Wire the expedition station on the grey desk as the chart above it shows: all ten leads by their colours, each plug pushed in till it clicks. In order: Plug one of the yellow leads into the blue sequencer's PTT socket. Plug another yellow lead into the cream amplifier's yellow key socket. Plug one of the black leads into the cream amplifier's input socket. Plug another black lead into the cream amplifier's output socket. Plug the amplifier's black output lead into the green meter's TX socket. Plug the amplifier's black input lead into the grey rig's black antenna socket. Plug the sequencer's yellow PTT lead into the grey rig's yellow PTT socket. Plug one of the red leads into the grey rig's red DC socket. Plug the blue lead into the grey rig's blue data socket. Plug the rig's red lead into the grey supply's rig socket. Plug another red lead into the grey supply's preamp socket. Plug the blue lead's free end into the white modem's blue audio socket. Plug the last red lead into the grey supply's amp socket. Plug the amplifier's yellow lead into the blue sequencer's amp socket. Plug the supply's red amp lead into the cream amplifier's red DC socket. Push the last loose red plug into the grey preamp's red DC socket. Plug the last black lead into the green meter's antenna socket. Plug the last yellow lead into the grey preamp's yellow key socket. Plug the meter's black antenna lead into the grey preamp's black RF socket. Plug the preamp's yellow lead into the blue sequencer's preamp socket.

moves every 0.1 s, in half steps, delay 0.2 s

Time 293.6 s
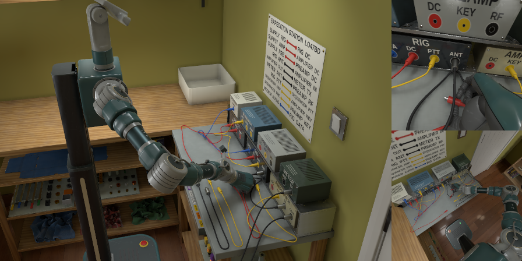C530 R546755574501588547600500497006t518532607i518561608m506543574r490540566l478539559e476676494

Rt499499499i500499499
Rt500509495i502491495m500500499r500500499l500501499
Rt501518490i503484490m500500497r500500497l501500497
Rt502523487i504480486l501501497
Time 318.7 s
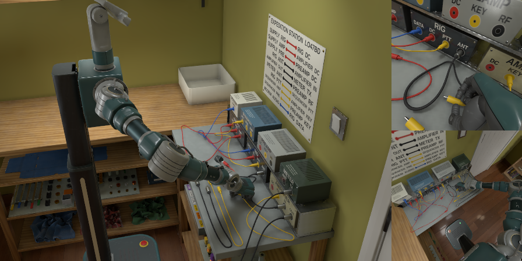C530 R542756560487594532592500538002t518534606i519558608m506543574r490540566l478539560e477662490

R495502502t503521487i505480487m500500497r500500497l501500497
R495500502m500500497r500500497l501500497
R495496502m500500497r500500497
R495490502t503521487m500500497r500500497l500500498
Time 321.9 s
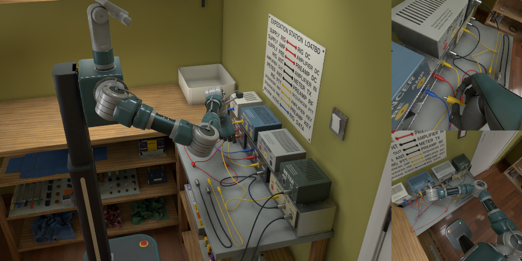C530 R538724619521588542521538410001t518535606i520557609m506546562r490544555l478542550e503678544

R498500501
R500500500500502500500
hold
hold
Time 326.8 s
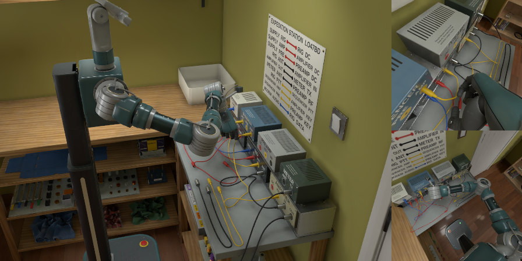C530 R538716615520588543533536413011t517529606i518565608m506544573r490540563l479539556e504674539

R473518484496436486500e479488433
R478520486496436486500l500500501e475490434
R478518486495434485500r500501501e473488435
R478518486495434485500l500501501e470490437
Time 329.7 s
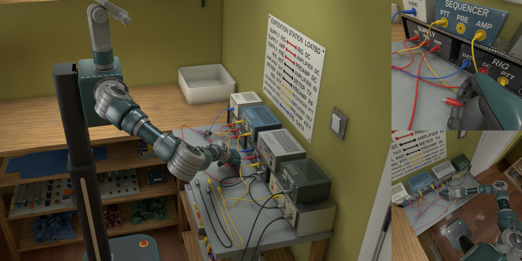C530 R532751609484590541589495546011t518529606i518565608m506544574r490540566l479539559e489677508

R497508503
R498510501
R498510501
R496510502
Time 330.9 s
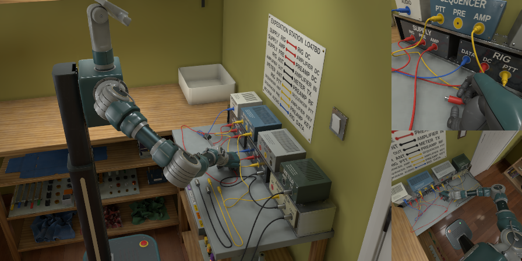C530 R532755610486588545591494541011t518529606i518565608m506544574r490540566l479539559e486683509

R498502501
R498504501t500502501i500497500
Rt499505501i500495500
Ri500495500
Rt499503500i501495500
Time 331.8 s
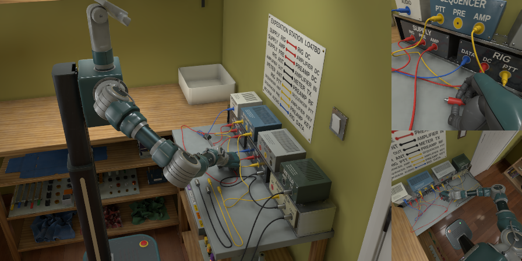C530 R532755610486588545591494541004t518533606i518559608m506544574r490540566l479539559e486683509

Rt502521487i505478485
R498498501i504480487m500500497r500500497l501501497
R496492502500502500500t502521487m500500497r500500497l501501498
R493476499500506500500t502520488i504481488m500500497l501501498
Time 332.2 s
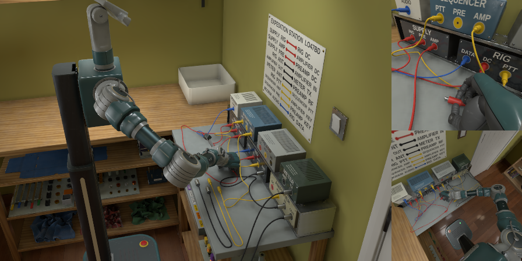C530 R532756610486588545591494541001t519534606i519557607m507544571r490540564l479539557e486683509

R488462492501512502500t501516491i503484491m500500497r500500497l500500498
R480450480501522502500t500512493i502487493m500500497l500500498
R475444468502532504500t500511494i502489494m500500497r500500497l500500498
R474446452500544504500t500512493i502487493m500500497l500501498
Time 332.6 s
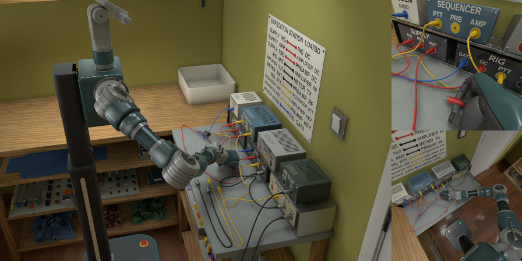C530 R531751609488588546593494536001t519534607i519557608m507544568r490540561l479540554e484683506

R479454439501554506500t501515492i501486492m500500497r499501498l500501498e463494462
R488468429501560506500t502517490i504484490m500501498e467492465
R496482423501562506500t502519488i504482488r500501499l500501499e470494472
R502490422501562506500t502521487i504480487m500501499r500501499
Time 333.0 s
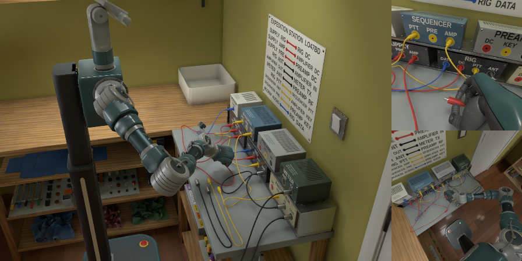C530 R527740599500588548600497505001t518534607i519557608m507544564r490541558l479541552e476682498

R509494423501562506500t503523485i505479485
R518500424501562506500r500501499
R524506426499562507500r500501499
R529510428499562507500t502523485e506506508
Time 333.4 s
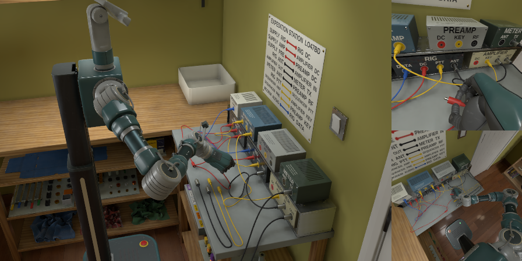C530 R528736582519587545591502459001t518534607i518556608m507545563r490542557l478542551e470682493

R534512430499562507500e512506512
R541514435501562506500
R544518443501558506500
R548526456501548506500
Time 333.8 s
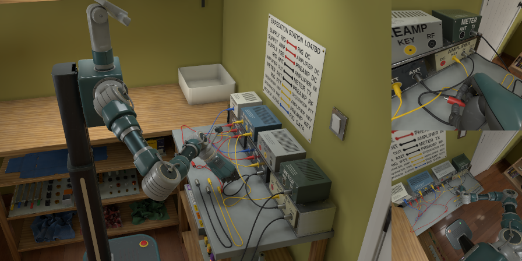C530 R535738565533588533563506422001t518534607i518556608m507545562r490543556l478542551e471683494

R552530470500540504500
R548530485499528503500
R540526497499516503500
R526516504498508501500
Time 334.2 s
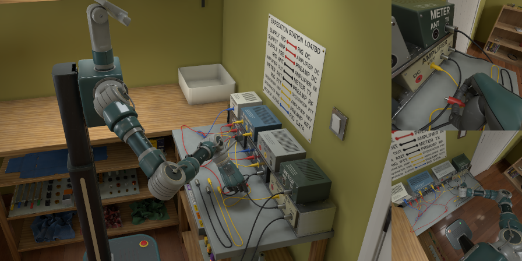C530 R547743554539589521529509405001t518534607i518556608m507545562r490543556l478542551e475689501

R513508505
Rt502521486i505480486
Rt501517490i504484490m500500499r499501499l500500499
Rt500513493i502488493m500501499
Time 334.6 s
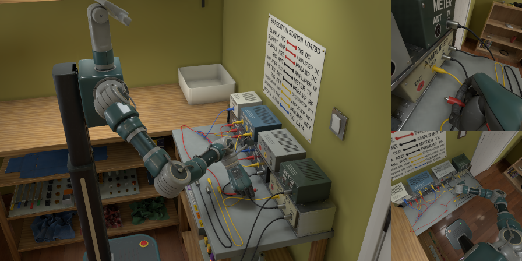C530 R553748553540590517521509403001t518534607i518556608m507545562r490543556l478542551e478692507

Rt500511494i502489494
hold
Rm500499501l500500501
hold
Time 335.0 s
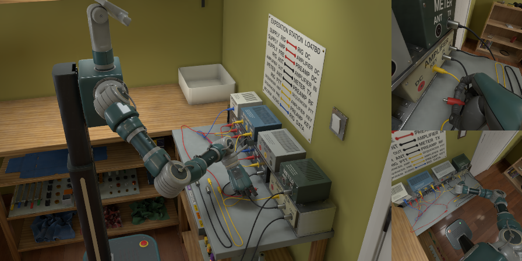C530 R553748553540590517521509403002t517534607i523556608m507546561r489543555l478542550e478692507

hold
R508498503500502500500
R520496504500504500500e515496513
R535492509500506500500e523496522
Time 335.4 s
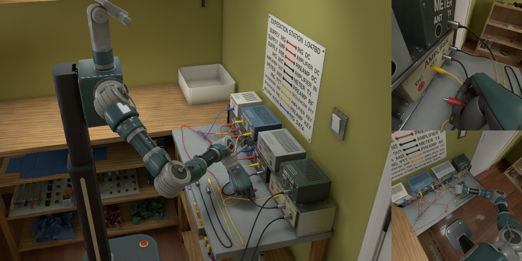C530 R553748553540590517522509403002t517534607i518556608m507545562r489543555l477542551e478692507

R544490511500508500500e528500533
R542490510500508500500
R530490508500506500500
R515494504500504500500
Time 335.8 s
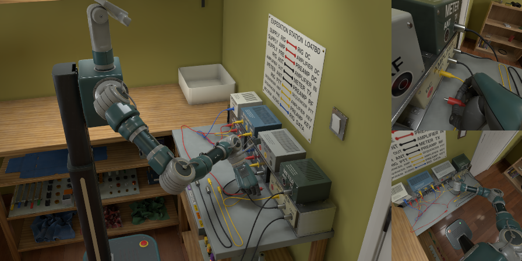C530 R561747555541590515517509402002t517534607i519556608m507545562r489543555l477542551e482692512

hold
hold
hold
R502498504
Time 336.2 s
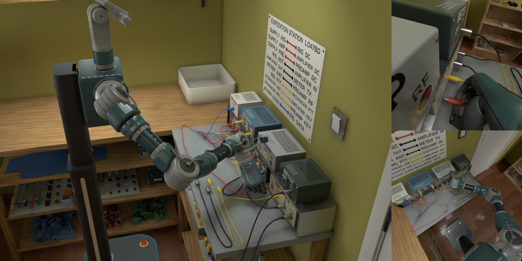C530 R565746555541590514514509401002t517534607i519556608m507545562r489543555l477542551e485692515

R507498506
R511498506
R511498504
R508498503
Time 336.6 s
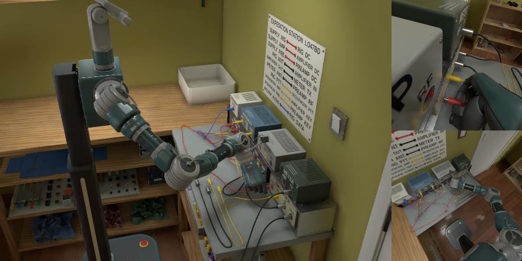C530 R567746556541590514514509401002t517534607i519556608m507545562r489543555l477542551e485692516

hold
R503496503t504514492i503487492r500500501
R503498503500502500500t504516491i503485491
Rt504518489i504483489
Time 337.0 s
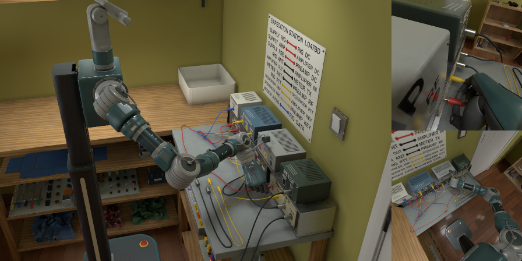C530 R568746556541590514514509401002t516534607i518556608m507545562r489543555l477542551e486692517

Rt504520488i504482488
R503496501t505523485i505479485
R494496501
R484496498
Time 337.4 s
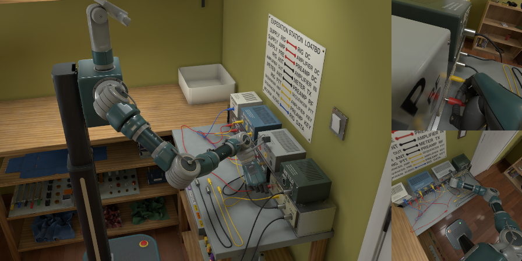C530 R568746556541590514513509401002t517534606i518556608m507545562r489543556l477542551e486692518

R475498494500498500500t503521487i504481487r500500499
R471498493t501517491i503484490m500501499l501500499
R470500496t501513494i503488493r500501498
R475500498t501511495i502489494r500501499
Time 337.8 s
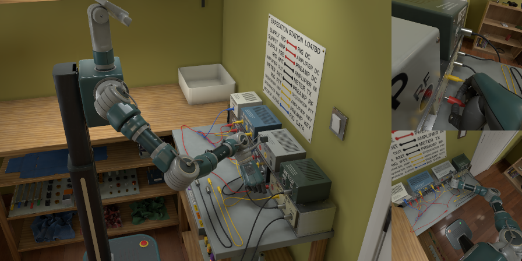C530 R565746555541590514514509401001t519534606i519556608m507545562r490543556l477542551e485692516

R486498498t501511494
Rm500499501r500500501
hold
hold
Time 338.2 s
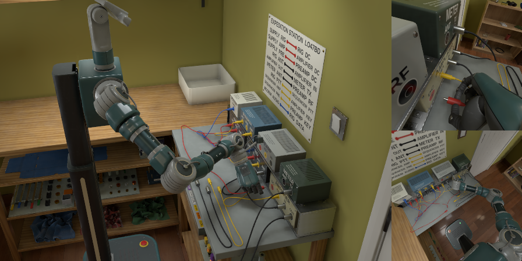C530 R561746554541590514514509401003t518534607i521556608m507546561r490544555l478542550e483692512

R506500504498502505500
R513500505498504510500
R521500508497506512500e528492533
R527500507495508513500
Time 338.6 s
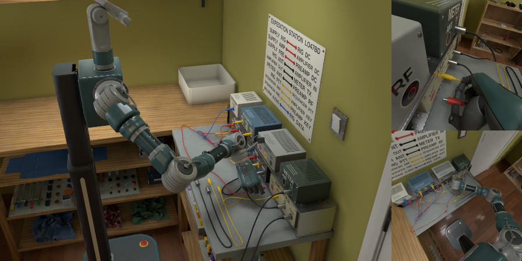C530 R562746555538591513513509401002t518534607i522556608m507545562r490544556l478542550e483692514

R523500507496506511500
R513498505
R506496504500502500500
R503498503t503513493i500488492l500500501
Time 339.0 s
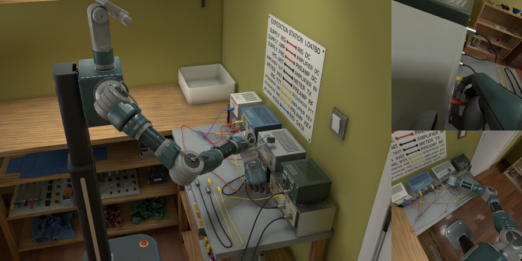C530 R567747556531595509507507401002t518534607i522556608m507545562r490544556l478542550e489691521

R503498503t503516491i500486490
Rt504518490i502484490
Rt504520489i504483489
Rt504522487i504481487
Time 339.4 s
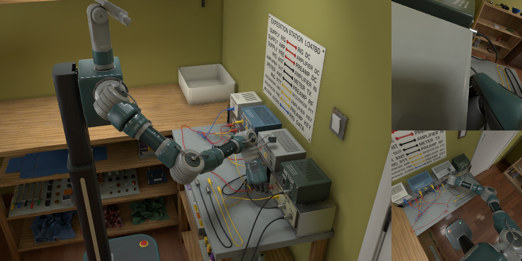C530 R568746556531595509507508401002t518534607i519556608m507545562r490544556l478542551e490691523

Rt504524485i505480485
R502498499
R503498501t504523485
R503498503
R505498502500502500500
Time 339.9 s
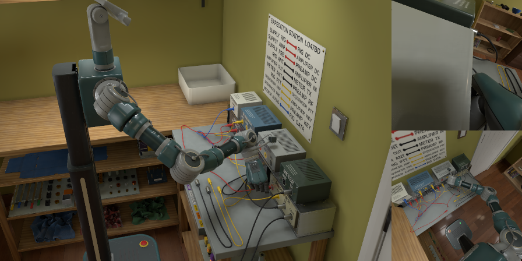C530 R568746556531595509507508401001t518534607i519556608m507545562r490544556l478542551e490691523

hold
hold
R499498498t503518490i503484489
R497498497t501506497i501494497
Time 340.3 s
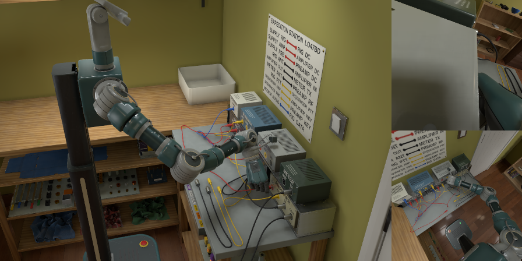C530 R568747557531595509506508400001t517534606i519556608m507545562r490544556l478542551e490691524

Rt500499500i499500500
R497498499501500497500t500499500i499501500
R496500502501492493500t500498500i500502500
R495502502501484488500t500497500i500502499
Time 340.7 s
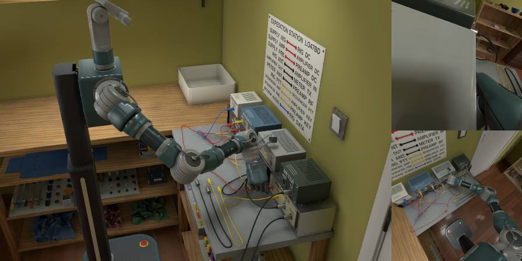C530 R568746556531595509506508400003t517533607i518557608m507545562r490544556l478542551e490691523

R494504501502480486500t500494500i499507499m500500502r500499501l500499501
R496502502502482486500t500494499i499507499m500499506r500498505l501498505
R496500502500490491500t500498499i499505500m500498507r500499504l501499503
R498500501501496497500t500501499m500499507r500498506l501498505
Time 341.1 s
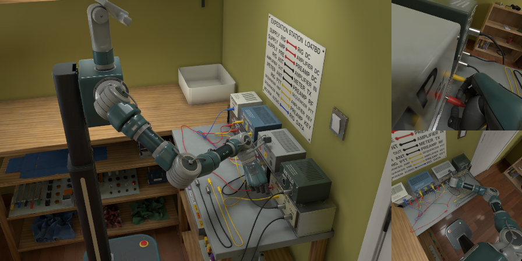C530 R568747556538591515518508402010t517528607i518562608m507545564r490543557l478542551e487692518

Rt500502500m500500506r500500503l500500503
R498498501t500502500i500497500m500501505r500498505l501499505
Rt500505500i500495500
hold
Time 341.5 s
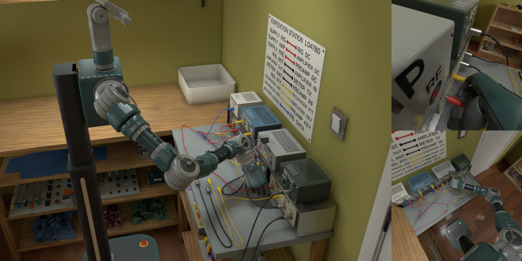C530 R568747556539590516522508403011t517528606i517565608m507543572r490541563l478540557e485692516

Ri500495500r500500501
Rt500502500i500495500
Rt500502500i500495500
Rt501501499i501497498
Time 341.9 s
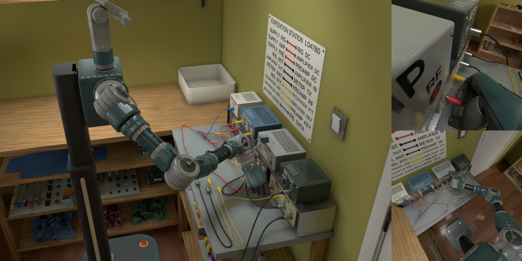C530 R568747556539590516522508403005t517532606i518560608m507544574r490540566l479539560e485692516

Rt501510494i502489493m500500497r500500498l500500498
Rt503518489i504483487r500500497
Rt502520488i504482487m500500497l501500497
Rt502521488i504480487m500500497r500500497
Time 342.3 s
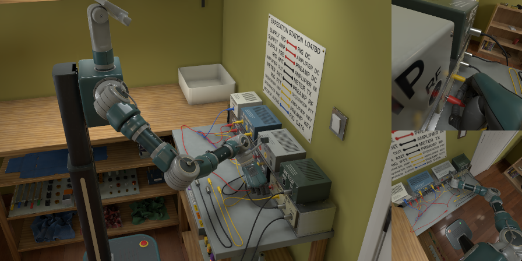C530 R568747556539590516522508403002t518534605i519557607m507544573r490540565l479539559e485692516

R502496504500502500500t502520489m500500497r500500497l501500497
R504496505500504500500m500500497
R510494508499508498500t503520488m500500497r500500497l500500498
R513494509499512498500m500500497l500500498
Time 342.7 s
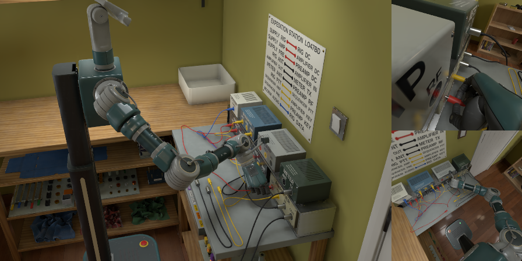C530 R568747556539591516520508402000t517535605i519557608m507544569r490540561l479539556e485692516

R516494511499510498500
R517494510499506498500m500500497r500501498l500501498
hold
R512494508502500499500
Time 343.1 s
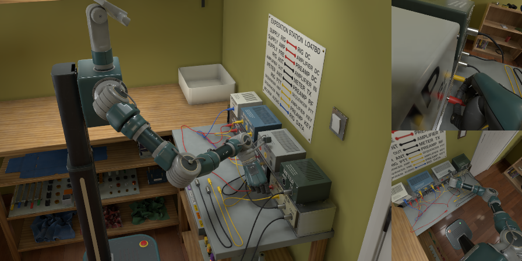C530 R569747557540591512513507401000t515536605i519557608m507544566r490540559l479539553e487693520

Rm500501498r500501498l500501499
R508496507
Rt505515492i503484490m500501499r500501499
R502496505t502505498i501494497m500499501r500500501
R500498504t500499500i500500501r500499501l500499501
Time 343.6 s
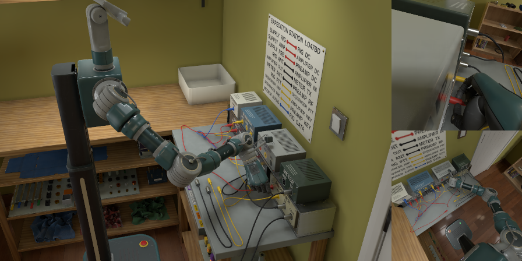C530 R570747557541591512512508401000t515536605i519557608m507545563r490541557l478541552e488693521

R497498503t500498500i500501500
Rt500498500
R495500504t500497500i500501499
R495498502t500495500i500505499m500500502r500500501l501500501
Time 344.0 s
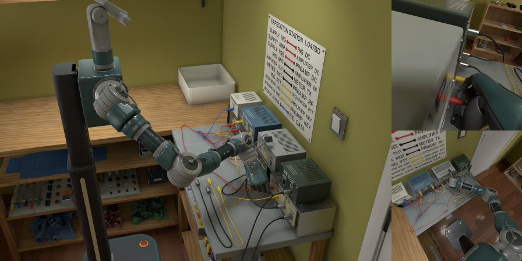C530 R570747557541590512512508401002t515535605i518560609m507544564r490541557l478540552e488693520

R492492501t501496501i499506499m500499506r500500502l501499504e501492493
R484484498498498501500t502497501m500500506r500501505
R468470497496492502500t502499501i499501500m499500506r500500504l500500502
R451462498493482503500m499500505l500500502
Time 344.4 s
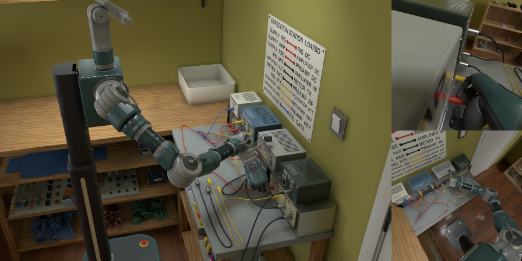C530 R570746557541590513513508401009t515530605i518564607m507543566r491540559l479540554e488692520

R433458502486468504500r499500502
R417456511483456506500l500500502
R410458523479448507500m500501501r500500502l500500502e479468448
R408460539478444510500r500500502e487468462
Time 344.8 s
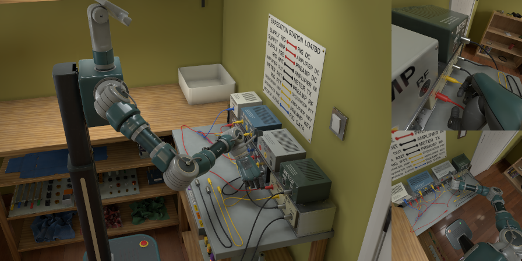C530 R560739557537592513526503404011t517529606i517566608m506543573r490541563l479539557e484689511

R413462555477444512500r500500502e499478483
R417466568475444513500m500500501l501500501e511490504
R425480582473446514500e526502528
R434494591472448515500e536510552
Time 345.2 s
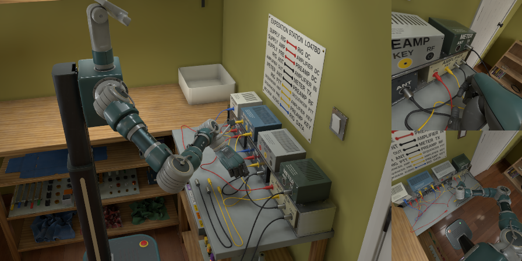C530 R540730564526596510562491422011t517529606i517566608m506544574r490541565l478539559e481683503

R441510599467450515500e543518575
R447520603465452514500e545522591
R448526600462454513500e542520599
R443532593462454513500e534516601
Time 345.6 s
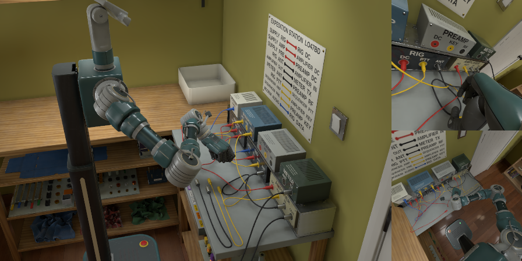C530 R524729583514599496588486455011t517529606i517566608m506543574r490541566l479539560e488685514

R434536582460454514500e540490603
R427538568460454514500e547460606
R427538552461458511500e541454606
R428540539465466509500e523470599
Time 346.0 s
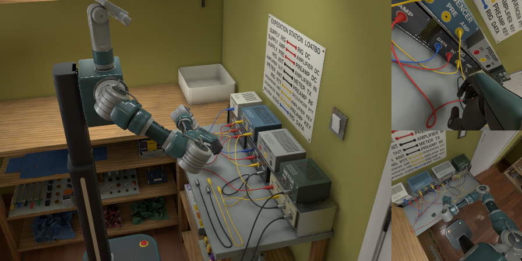C530 R512736602509595471599488493011t517529606i517566608m506543574r490541566l479539560e497688537

R439540525474476510500e505492575
R454536514484484507500e495506548
R469528505493492503500e495510522
R483516501
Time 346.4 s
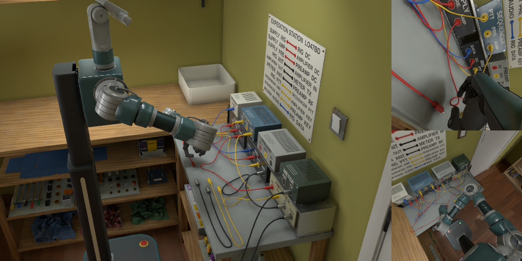C530 R498744610513586450598498521011t517529606i517566608m506543574r490541566l479539560e503681558

R491508500
R496502502
hold
hold
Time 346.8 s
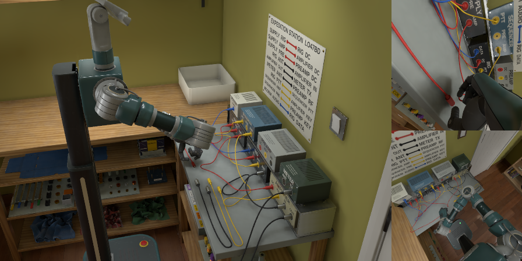C530 R494749611514584448597500525011t517529606i517566608m506543574r490541566l479539560e502683561

R498500501498498501500
R500502500495496498500e503492512
R503504501489496496500e504486524
R503506501485496496500e503484531
